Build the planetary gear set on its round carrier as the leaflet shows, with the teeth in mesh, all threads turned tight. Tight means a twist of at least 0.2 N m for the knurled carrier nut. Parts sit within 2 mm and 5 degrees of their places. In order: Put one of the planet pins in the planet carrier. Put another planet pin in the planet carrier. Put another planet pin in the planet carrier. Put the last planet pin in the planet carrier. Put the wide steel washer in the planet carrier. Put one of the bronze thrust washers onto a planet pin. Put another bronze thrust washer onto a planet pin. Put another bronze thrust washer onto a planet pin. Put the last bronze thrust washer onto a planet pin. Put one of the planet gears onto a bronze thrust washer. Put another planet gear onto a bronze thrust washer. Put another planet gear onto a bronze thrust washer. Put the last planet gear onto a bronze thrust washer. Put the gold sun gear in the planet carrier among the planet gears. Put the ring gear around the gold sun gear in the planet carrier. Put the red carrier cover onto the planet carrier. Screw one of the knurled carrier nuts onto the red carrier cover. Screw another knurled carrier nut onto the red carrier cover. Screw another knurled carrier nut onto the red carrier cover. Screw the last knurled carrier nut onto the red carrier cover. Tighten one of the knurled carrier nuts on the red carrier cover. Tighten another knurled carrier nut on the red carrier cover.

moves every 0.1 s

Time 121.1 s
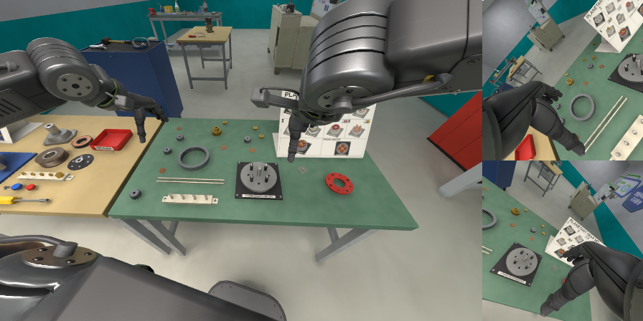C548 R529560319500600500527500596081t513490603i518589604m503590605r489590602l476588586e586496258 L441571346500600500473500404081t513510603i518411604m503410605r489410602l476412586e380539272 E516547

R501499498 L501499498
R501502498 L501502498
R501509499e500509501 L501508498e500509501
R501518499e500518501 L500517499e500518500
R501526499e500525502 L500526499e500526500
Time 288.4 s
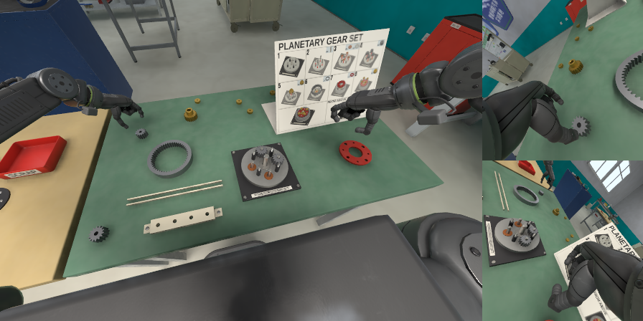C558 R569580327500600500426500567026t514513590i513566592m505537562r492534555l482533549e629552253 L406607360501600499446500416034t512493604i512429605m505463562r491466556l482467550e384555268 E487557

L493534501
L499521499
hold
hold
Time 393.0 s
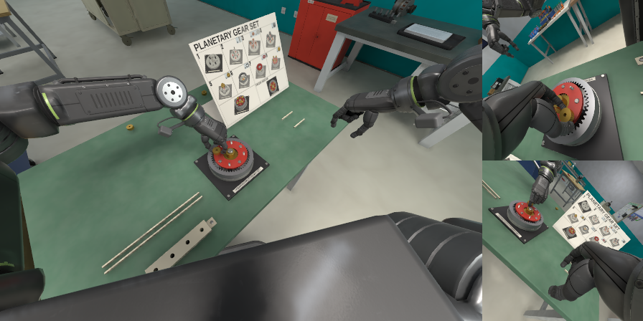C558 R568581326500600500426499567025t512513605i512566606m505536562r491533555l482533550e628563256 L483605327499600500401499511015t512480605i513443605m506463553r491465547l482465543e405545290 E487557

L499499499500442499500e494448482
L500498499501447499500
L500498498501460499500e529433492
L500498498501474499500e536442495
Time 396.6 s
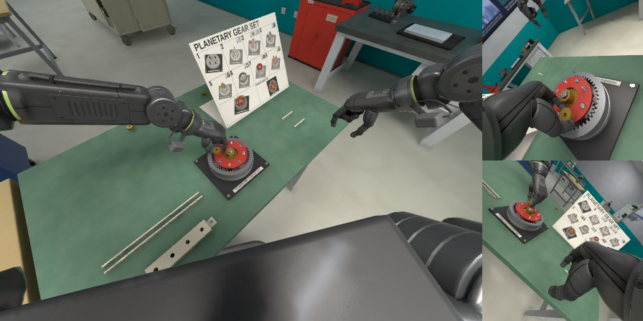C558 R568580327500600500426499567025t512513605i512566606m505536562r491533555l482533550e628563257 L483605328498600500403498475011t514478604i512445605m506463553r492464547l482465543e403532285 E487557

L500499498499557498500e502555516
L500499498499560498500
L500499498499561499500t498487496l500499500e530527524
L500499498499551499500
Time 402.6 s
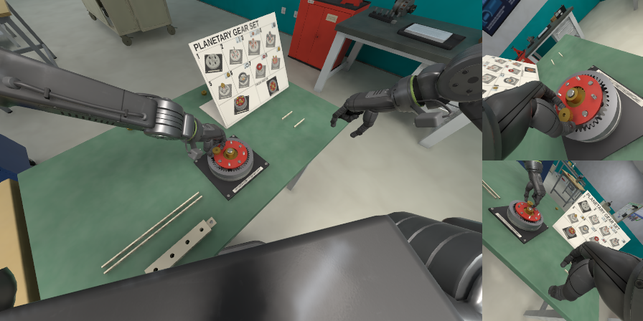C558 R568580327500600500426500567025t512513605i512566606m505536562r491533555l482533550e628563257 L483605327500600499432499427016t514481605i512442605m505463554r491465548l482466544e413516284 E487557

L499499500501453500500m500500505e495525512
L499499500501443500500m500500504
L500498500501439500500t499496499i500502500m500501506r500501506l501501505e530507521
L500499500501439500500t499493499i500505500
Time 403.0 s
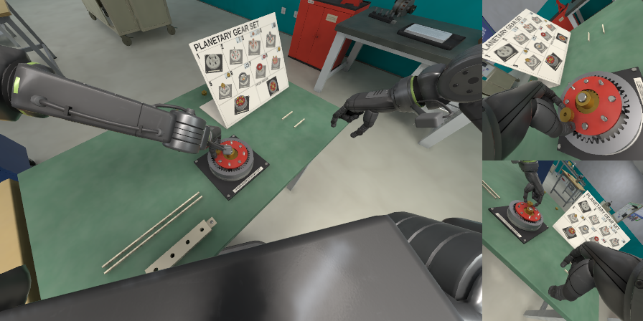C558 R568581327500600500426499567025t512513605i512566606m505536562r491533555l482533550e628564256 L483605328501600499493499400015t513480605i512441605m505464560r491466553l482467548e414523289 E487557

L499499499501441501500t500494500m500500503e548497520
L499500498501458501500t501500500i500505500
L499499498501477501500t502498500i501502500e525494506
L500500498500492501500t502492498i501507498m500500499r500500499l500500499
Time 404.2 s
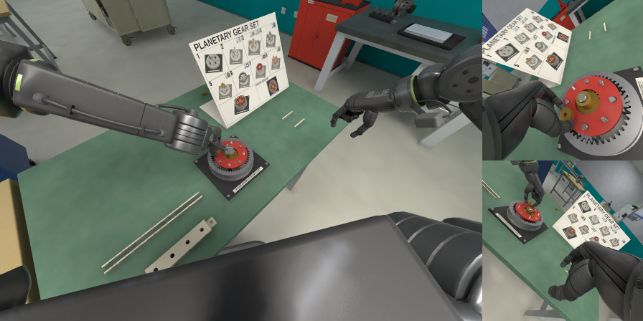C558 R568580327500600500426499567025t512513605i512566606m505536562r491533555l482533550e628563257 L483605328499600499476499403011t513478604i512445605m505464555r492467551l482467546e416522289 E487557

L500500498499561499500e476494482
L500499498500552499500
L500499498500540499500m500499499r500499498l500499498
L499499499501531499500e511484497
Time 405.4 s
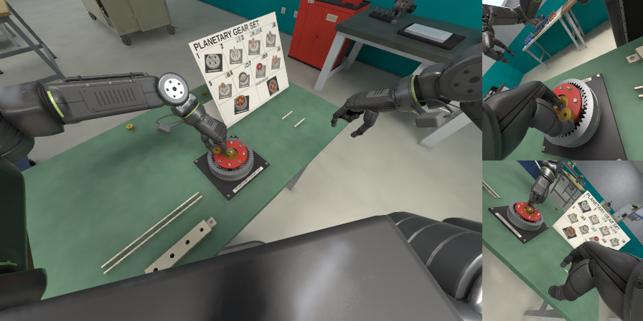C558 R568580326500600500426499567025t512513605i512566606m505536562r491533555l482533550e628563256 L483605327499600501408499538011t513478605i513445605m505463553r492465547l481465543e406546291 E487557

L500499498499540499500t499484495r500499500
L500499498499520500500
Le506507504
Le500513501
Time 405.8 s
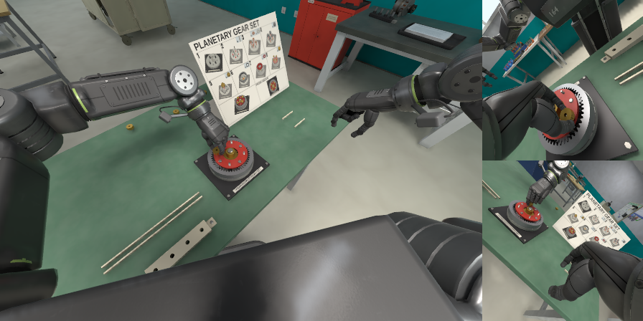C558 R568580326500600500426500567025t512513605i512566606m505536562r491533555l482533550e628563256 L483605327501600500420500561011t513478604i513445605m505463553r492464547l481465543e412549295 E487557

L499499498500494501500t499490498i502509498
L499499499500475501500t500497500i500502500
L499500499501456501500t500501500i500499500
L499500499501444500500t501501500i500498500
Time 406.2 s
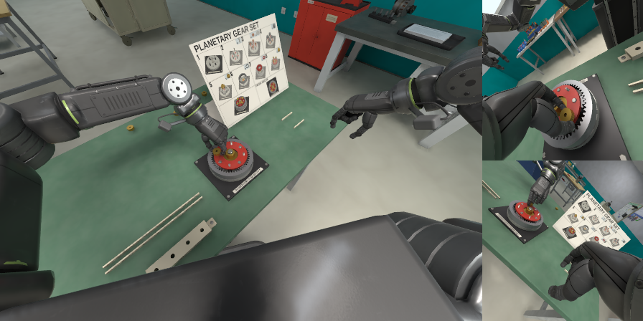C558 R568582326499600500426499567025t512513605i512566606m505536562r491533555l482533550e628564256 L483606327499600500405499531014t512480605i513444605m505463553r492464547l481465543e407553292 E487557

L499499499501440500500t501501500i500498500
L499499499500441499500t501501500i500498500e484464482
L500498499500443499500
L499499498500446499500e499465491
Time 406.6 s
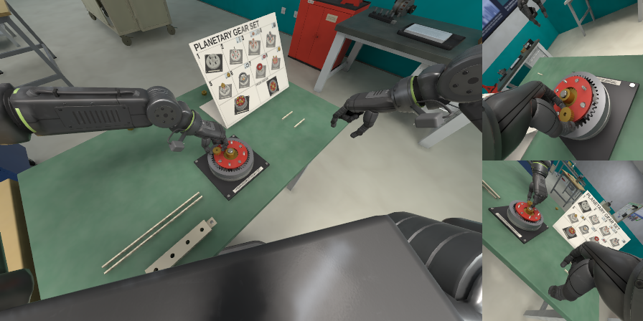C558 R568580326500600500426500567025t512513605i512566606m505536562r491533555l482533550e628563256 L483605328498600499408498461016t513481605i513442605m505463553r492464547l481465543e400541285 E487557

L499499497501449499500m500501503r500500501l500500501
L499499498501447499500i500499500m500501506r500500503l501502504
L500498500501443499500m500501506r500501503l500501503
L500498501501439499500m500500504e523506519
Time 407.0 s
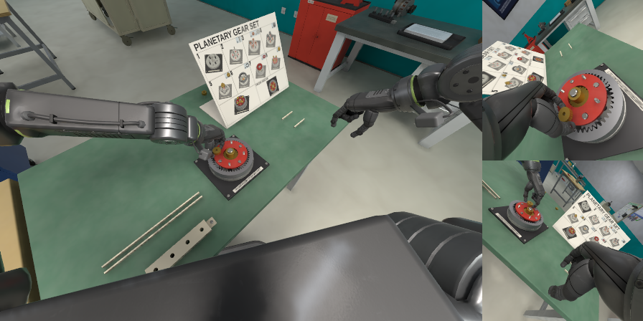C558 R568580327500600500426500567025t512513605i512566606m505536562r491533555l482533550e628563257 L483605327500600498451498413016t513481605i513440605m505464559r492465550l482466546e401537286 E487557

L500498501502438500500t499498500i500501500m500500504r500502505l500501504e536493524
L500499500501438501500t499494500i500505500r500501505e552470524
L499499500501439501500e570454520
L498499499501451502500t500494500i500505500r500500502e562456512
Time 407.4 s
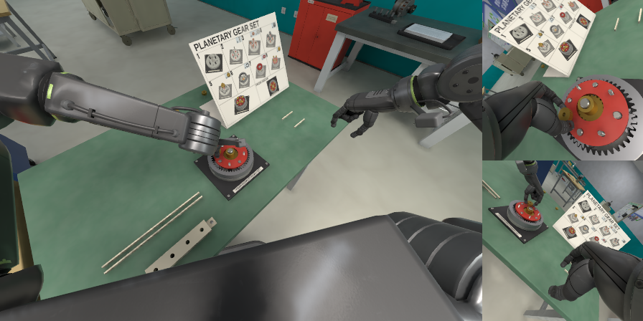C558 R568581326500600500426500567025t512513605i512566606m505536562r491533555l482533550e628563256 L483606327502600499522498403012t512478605i513443606m505464562r492466555l482467550e417530293 E488557

L498498499501471502500t501496499i500504499
Lt502491497i501509497m500499499r500500499l501500499
L497499499t502489496i502512496m500500497r500500497l501500498
Lt501492498i501509498
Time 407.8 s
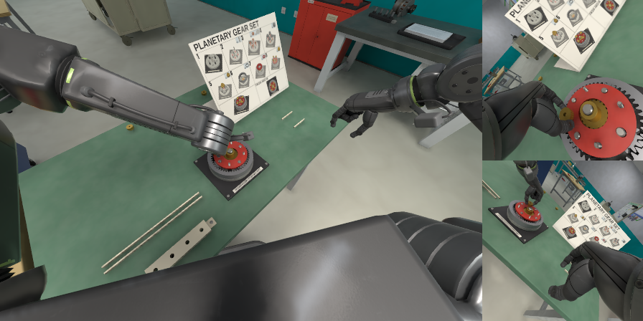C558 R568581326500600500426500567025t512513605i512566606m505536562r491533555l482533550e628563256 L482605327501600499538499408011t513477604i513444605m505464560r492466553l482467548e426523294 E487557

Lt500489497i501509498m500500497l501500498
L499499499500513500500t500487497i501511498m500500497r500500498l500500498
L499499499500533500500t500486496i501512496r500500498e476497489
L499499499500550500500t501485496i502514496m500500497r500500498l500500498
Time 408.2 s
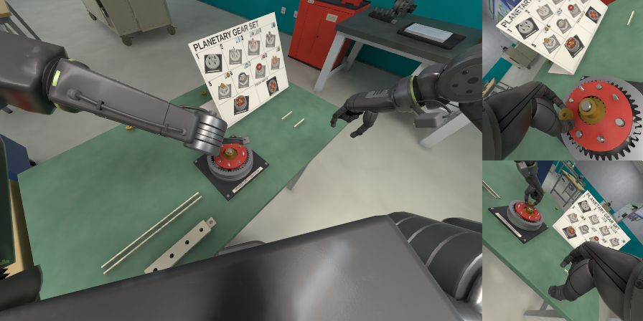C558 R568581326499600500426499567025t512513605i512566606m505536562r491533555l482533550e628563256 L482605328500600499517499401010t514477605i513444605m506464557r492466551l482467546e423523293 E487557

L499499499501558500500t500484495i502515495r500500498e459497479
L499499498501561500500t500483495m500500497r500500498l500499498
L499499498500562500500r500500498
L499499498500556499500t499484495m500499498e484492485
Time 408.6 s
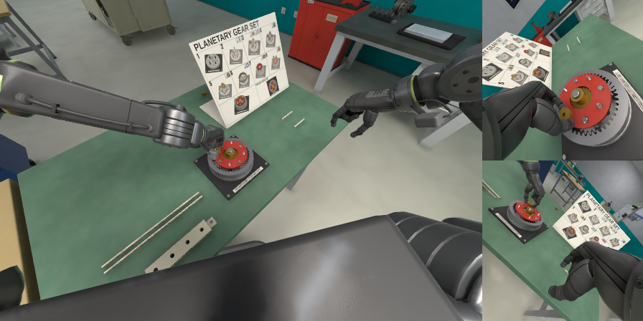C558 R568580327500600500426499567025t512513605i512566606m505536562r491533555l482533550e628563257 L483606327498600499447498415010t514476604i512444605m506464554r492466549l482466544e411522287 E487557

L499499499500547498500e499485491
L499498500501538498500r499499499l500499499e503491496
L500498501501534499500
L500498501501538499500
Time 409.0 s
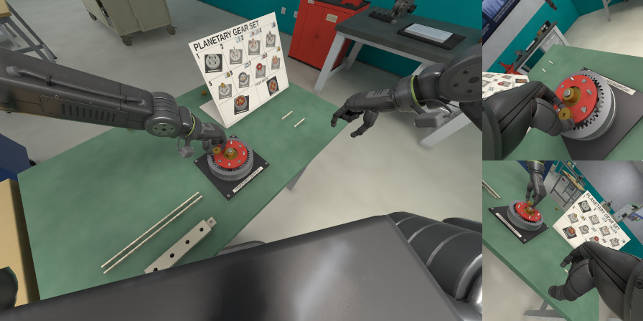C558 R568580327499600500426499567025t512513605i512566606m505536562r491533555l482533550e628563257 L482605327498600500414498449010t514477604i513445605m506463553r491465548l482465543e410519285 E487557

L500498500500545499500
L499499499499552498500t498484495r500499499e481568511
L499499499499558498500
L500498499500561498500
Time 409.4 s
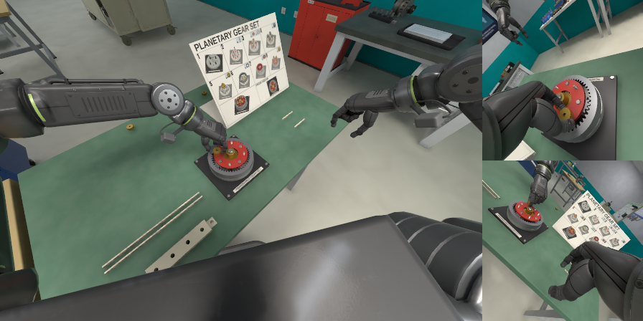C558 R568581327500600500426499567025t512513605i512566606m505536562r491533555l482533550e628564256 L483606327498600500400498510011t514477604i513445605m506463553r491465547l482465543e403541288 E487557

L500498499500562498500e528530523
L500498499499551498500
L501498499499531499500
L501498499500502500500t498492498i501508498
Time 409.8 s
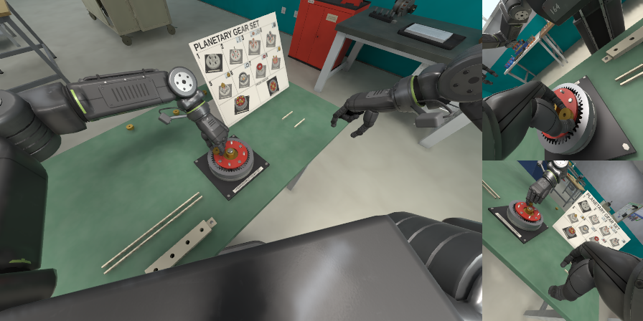C558 R568581326500600500426500567025t512513605i512566606m505536562r491533555l482533550e628563256 L482605327500600500419500559011t514477604i513445605m506463553r491465547l482465543e411549294 E487557

L501498499501473500500t500499500i500499500e483492489
L500499499501452500500t500501500
L500499499500442500500t501501500i500498500e474471478
L500499499500441499500t501501500i500498500
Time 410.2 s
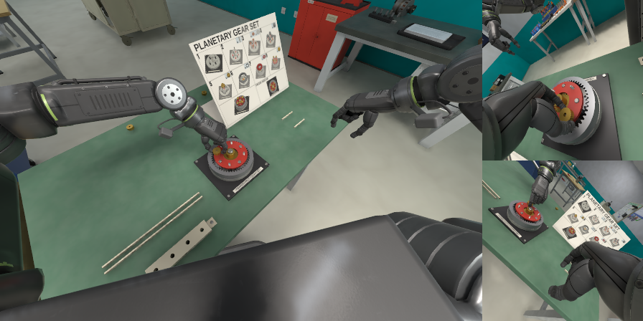C558 R568581326500600500426499567025t512513605i512566606m505536562r491533555l482533550e628563256 L483606327498600500400498507015t514480605i513443605m506463553r491465547l482465543e404545289 E487557

L500498499500443499500t501501500i500498500
L500498499501449498500e518432488
L500498498501460498500
L499498498501471499500
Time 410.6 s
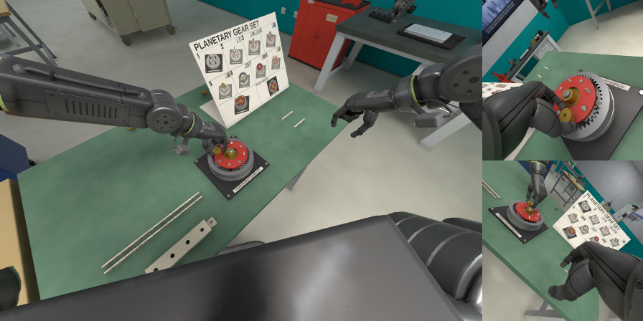C558 R568580327500600500426500567025t512513605i512566606m505536562r491533555l482533550e628563257 L483605328500600500413500451017t514481605i513441605m506463553r491465547l482465543e408523285 E487557

L498499498500478500500t500499499e541453496
L498499498499481500500
L499499498499481500500m500500501r500500501l500500501
L499500499500480499500t499501500m500501505r500500503
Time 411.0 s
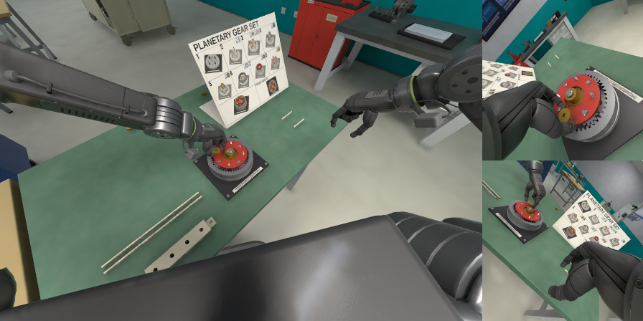C558 R568581327500600500426499567025t512513605i512566606m505536562r491533555l482533550e628563257 L483605327499600499427499432016t514480604i513441605m506463553r491465548l482465543e414514284 E487557

L498499500501469500500m500500505r500501503l500502505e483527506
L499499500501455500500m500500505r500501505l500501503
L500498500501444500500m500500505r500501504e512516516
L500499500501440500500t499499500i500501500m500500505r500501505l501501503
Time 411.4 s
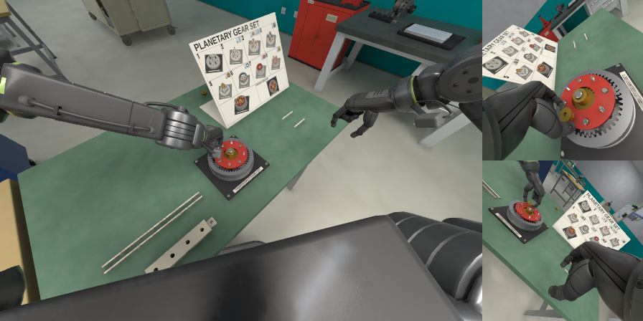C558 R568581327500600500426499567025t512513605i512566606m505536562r491533555l482533550e628563256 L483605328500600499472499404016t513481604i513441605m506463560r492466553l481466547e411523287 E487557

L500499499501439500500t499496500i500505500l501501503e540503522
L499499499501440500500r500500502e551493519
L499499498501455501500t500496500i500505500e545487512
Lt501499500i500501500
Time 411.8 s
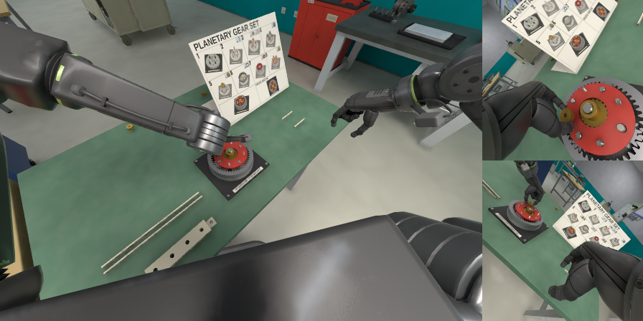C558 R568580326500600500426500567025t512513605i512566606m505536562r491533555l482533550e628563256 L482605328501600500535500406013t512479604i513444606m506463563r492466555l482467550e425521293 E487557

L499500498500491501500t502493498i501507498m500500499r500500499
Lt502488497i502513496m500500497r500500497l500500498
Lt502486496i502515495l501500498
L499500498500501500500m500500497
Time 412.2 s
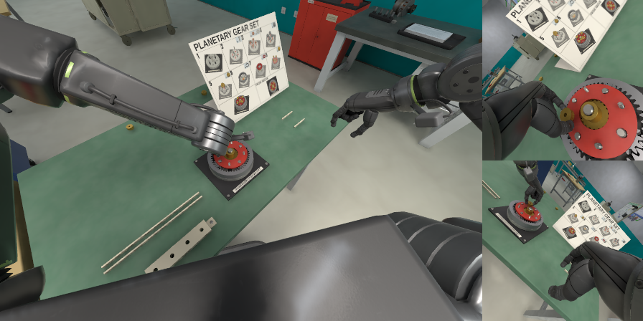C558 R568580326500600500426500567025t512513605i512566606m505536562r491533555l482533550e628563257 L482605328500600500539500408011t512478604i513445605m506463560r492466553l482467548e428520294 E487557

L499500499500517500500t502486496m500500497r500500498l501499498
L499499499500537500500i502514496r500500498e473498489
L499499499500553500500m500500497r500500498l500500498
L500499498500559500500e460499481
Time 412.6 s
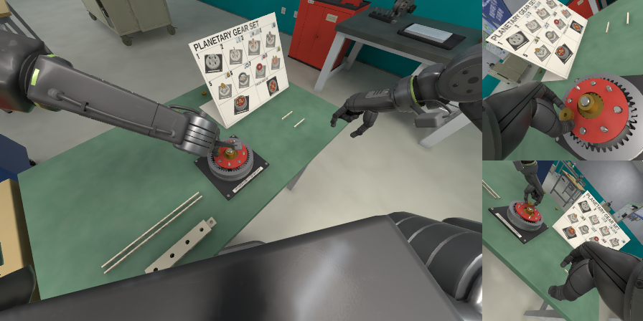C558 R568581327499600500426499567025t512513605i512566606m505536562r491533555l482533550e628563257 L482605328500600500495500400011t514478604i513445605m506463557r492466551l483467546e421520291 E487557

L500500498500561500500t499486496m500500497r500500498l500500498
L500500498499561500500e472500483
L500499498500554499500e482499488
L500499498500544498500t500487497m500499498r500499498l500499499e498491493
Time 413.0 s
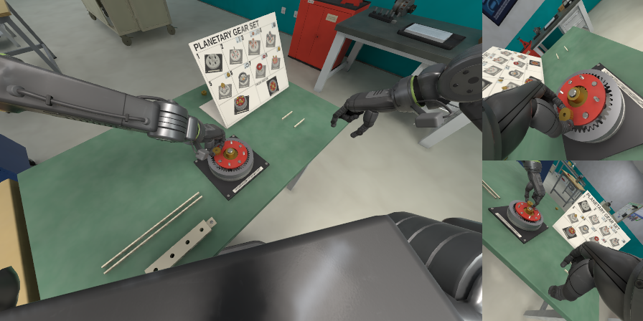C558 R568581327499600500426499567025t512513605i512566606m505536562r491533555l482533550e628564256 L483605327498600499432498426011t512477604i512444605m506463554r492466549l482467544e411520285 E487557

L499499499501536498500e501495497
L500499500501533499500
L500499500501537499500
L499500499500545499500
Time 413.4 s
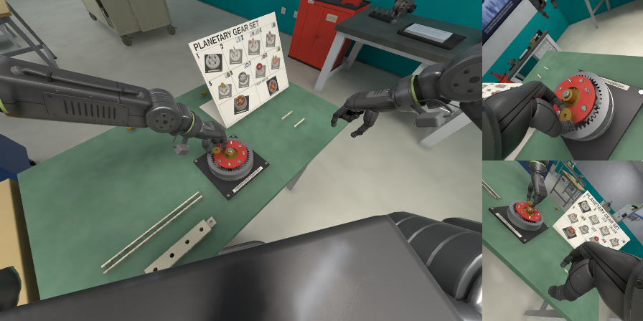C558 R568580327499600500426499567025t512513605i512566606m505536562r491533555l482533550e628563257 L483605328498600500408499462012t513478604i513446605m506462553r492465548l482466544e407524285 E487557

L499500498499553499500t501485496r500499499l500499499e483568512
L499500498499558499500
L500499498499561499500e520539522
L500499498499562499500
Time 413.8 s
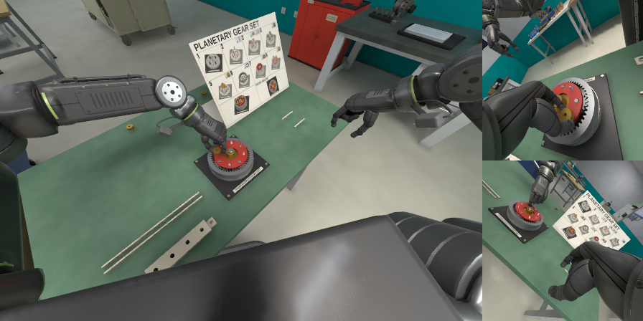C558 R568580326500600500426499567025t512513605i512566606m505536562r491533555l482533550e628563256 L483605327499600500405499530012t513478604i513445605m506462553r492465547l482465543e405545290 E487557

L500499498500549499500
L500499498500529499500
hold
hold
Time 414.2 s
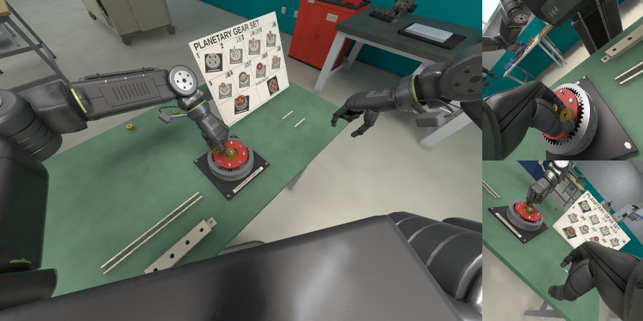C558 R568580326500600500426500567025t512513605i512566606m505536562r491533555l482533550e628563256 L483605327501600500420501560012t514478604i513446605m506462553r492465547l482465543e411549294 E487557

hold
hold
L500500498500479501500t499490497i502510497e487493492
L500500499500459501500t500497499i501503499
L499500499500444501500t501500500i500499500e471476478
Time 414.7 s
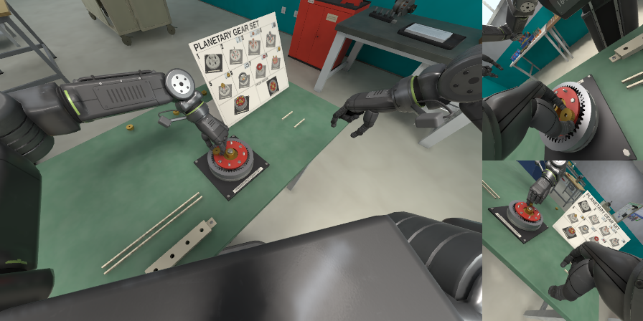C558 R568581326499600500426499567025t512513605i512566606m505536562r491533555l482533550e628564256 L483606327499600500409499542013t513479604i513446605m506462553r492465547l482465543e408548292 E487557

L499500499500440500500t501501500i499498500
L499499499500441499500t501501500i499498500
L500499500501444499500t501502500i500498500e508438486
L500498499501455499500i500498500e528428491
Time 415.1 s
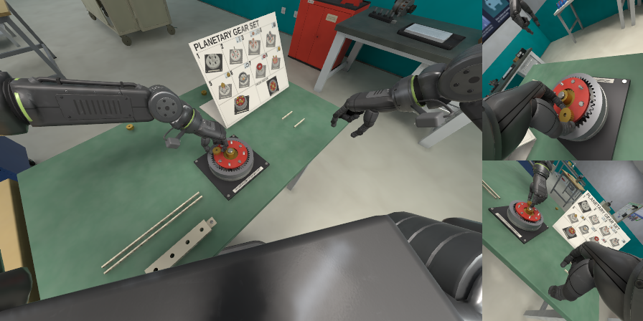C558 R568580327500600500426500567025t512513605i512566606m505536562r491533555l482533550e628563256 L483606328499600499404498472016t513481604i513443605m506462553r492465547l482465543e403533286 E487557

L500498498501467499500e544428494
L498498499501477499500e547441494
L498499498500481500500t500499500i500499500m500501503r500501502l500501501
L498499497499482500500t499499500m500500505r500501505l500500503
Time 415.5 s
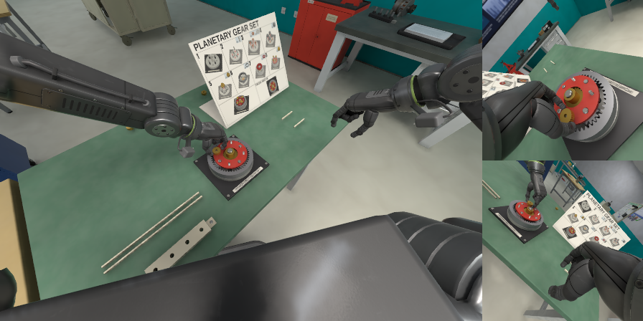C558 R568580327499600500426499567025t512513605i512566606m505536562r491533555l482533550e628563257 L483605328500600500419500442018t514482605i513441605m506462553r492465547l482465543e417512284 E487557

L499499498500482500500l500501503
L498499500500479500500m499500505l501502505
L498499500501467500500m499501504r500500502
L499499500501453500500l500500502e498525513
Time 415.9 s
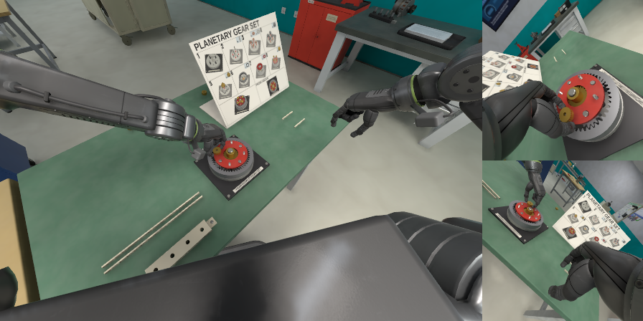C558 R568580327500600500426500567025t512513605i512566606m505536562r491533555l482533550e628563257 L483605327499600499437498422017t513481605i513440605m505463560r492466552l482467548e411519285 E488557

L500499500501443500500m500501503r500500502l500500502
L500499500501439500500t500497500i500503500r500500503e530507522
L500499499501438500500t500495500i500505500
L499499498501442500500e551492518
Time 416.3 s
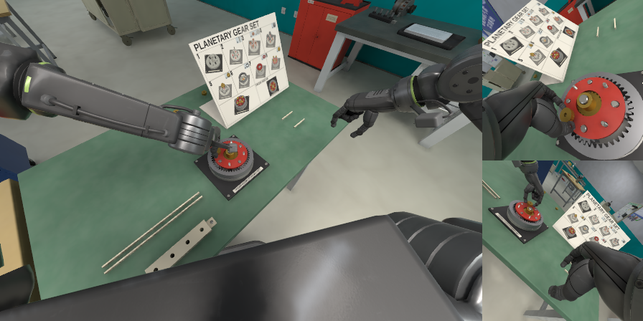C558 R568581327500600500426499567025t512513605i512566606m505536562r491533555l482533550e628563256 L482605328501600499504499400014t513480605i513442605m505464562r492466555l482467550e418524291 E487557

L499499498501460501500t499500500i500505500e542488510
L499499498501479501500t500497499i500503499
L499500498500493501500t502491498i501508498m500500499r500500499l500500499
Lt503485496i502513496m500500497r500500497l500500498
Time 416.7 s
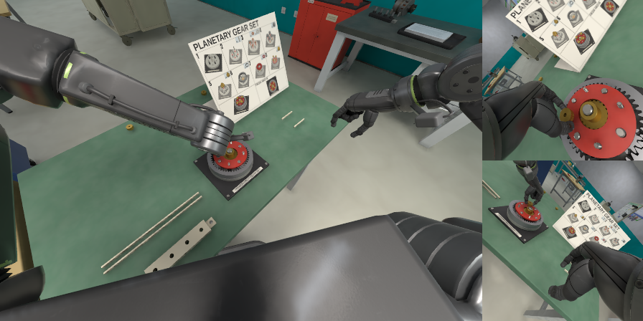C558 R568581326500600500426499567025t512513605i512566606m505536562r491533555l482533550e628563256 L482605327500600500539500408012t512478604i513444605m505464562r492466556l482467550e428520294 E487557

Lt502489497i501511497l501500498
L499499499500504500500i501511497m500500497l501500498
L499500499500521500500m500500497r500500498l501500498
L498500499500540500500t501489498r500500498e469498487
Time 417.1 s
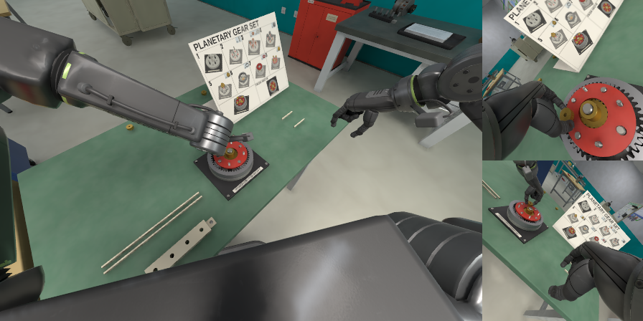C558 R568580326499600500426499567025t512513605i512566606m505536562r491533555l482533550e628563256 L482605328500600500532500405011t513478604i513444605m505464559r492466553l483467547e426520293 E487557

L498499498500554500500t501488497i502512496m500500497r500500498l500500498
L499499498500560500500t500486497i502513496r499500498l500500498e461498480
L499499498500562500500t499485496i502515496m500500497r499500498
L499500498500560499500i502515495r500500498l500500498e473500484
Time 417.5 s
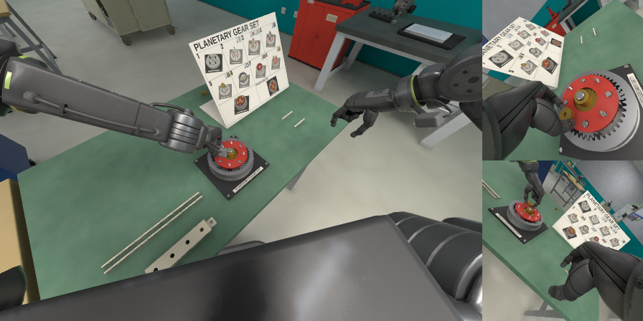C558 R568580327500600500426499567025t512513605i512566606m505536562r491533555l482533550e628563256 L482605327499600499465499406010t515477604i512444605m505464555r492466550l482467545e414519287 E487557

L499500498500552499500i503516495r500499498e484499489
L499499498500542498500t499487496i503516495m500499499l500499499e500491494
L499499499500534499500e501496498
L500499500501532499500
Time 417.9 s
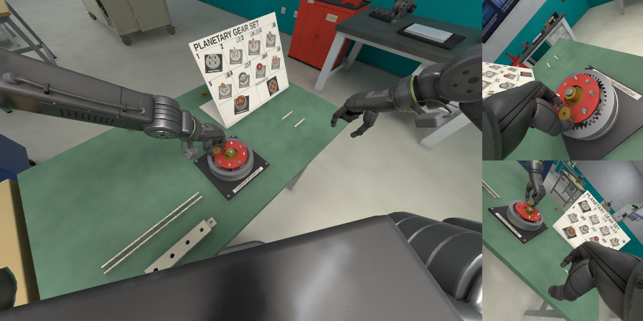C558 R568581326499600500426499567025t512513605i512566606m505536562r491533555l482533550e628563256 L482605327499600499420498440010t513476604i513443605m505463554r492465548l482466544e411518284 E487557

L501499499501538499500t499488497m500499499r500499499l500499499
L500500498500546499500
L499499498499553499500t500485496e485566512
L499499498499558499500
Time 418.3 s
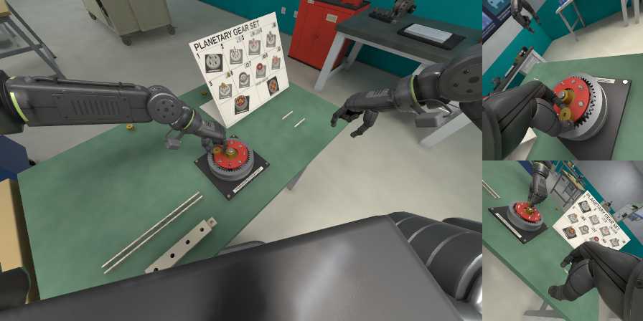C558 R568580327500600500426500567025t512513605i512566606m505536562r491533555l482533550e628563256 L483605327498600500401498486011t512477605i513444605m505462553r492464547l482465543e402538286 E488557

L499499498499561499500e521537522
L499500498500561499500
L500499498500547499500
L500499498500527499500
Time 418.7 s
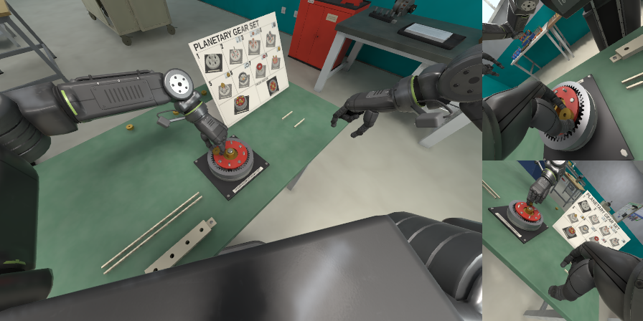C558 R568581326500600500426500567025t512513605i512566606m505536562r491533555l482533550e628563256 L482605327500600500415500553011t514477605i513444605m505462553r492464547l482465543e410549293 E487557

hold
L499499498500500500500
hold
hold
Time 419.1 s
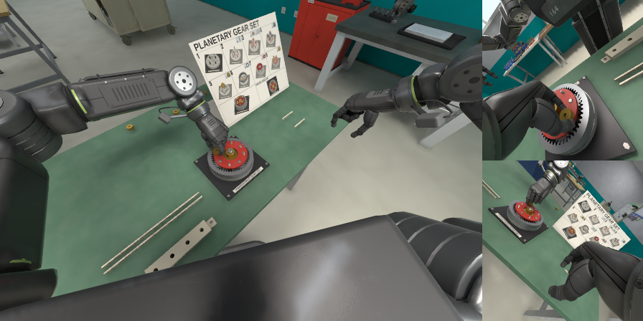C558 R568580326500600500426499567025t512513605i512566606m505536562r491533555l482533550e628563256 L482605327500600499419501559011t514477605i513445605m505462553r492464547l482465543e411550294 E487557

hold
hold
Lt498486496
Lt499493498i501507498
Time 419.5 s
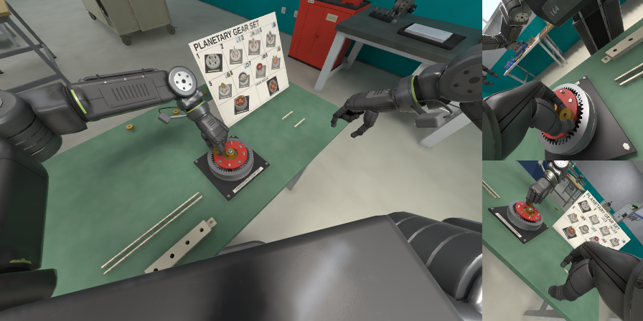C558 R568580326500600500426499567025t512513605i512566606m505536562r491533555l482533550e628563256 L482605327500600499419501559011t514477605i513445605m505462553r492464547l482465543e411550294 E487557

Lt501500500i500499500
Lt500501500
Lt500501500i500498500
Lt500502500i500498500
Li500497500
Lt500502500i500499500
